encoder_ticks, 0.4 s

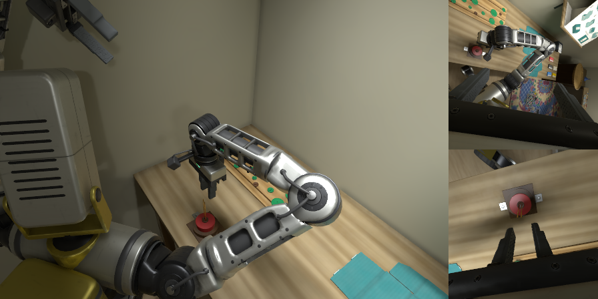R joints 143 51 -114 124 -53 89 -76, 310 -183 164, 0 1 -100, 62 79 1, 29. L joints 157 7 -77 40 -25 102 -134, 225 -43 581, 1 -71 -70, -54 -60 59, 110. Torso joints 231. Base. Camera -181 -378 754, 73 22 -64, 29 -96 0
3681,2624,754,3455,1449,3062,1182,29,3836,2128,1174,2502,1759,3209,524,110,231,0,0,2048

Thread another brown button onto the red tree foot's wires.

3589,2631,740,3295,1360,3100,860,29,3838,2122,1174,2490,1759,3215,522,110,229,0,0,2048
